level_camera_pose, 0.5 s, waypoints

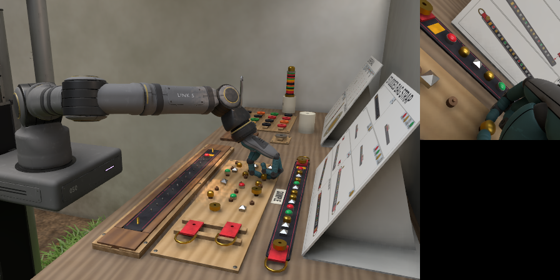R 137 351 850, 0 100 0, 92 0 -40, 5, tips 15 26 90, 15 49 92, 6 37 59. Base. Camera 1140, 0 28 96, 100 -1 0
R534588463500600500592500460005t500500500i500500500m500500500 B500500500

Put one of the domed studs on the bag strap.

R533585464500600500592500460001t500502499i500498499m500500498
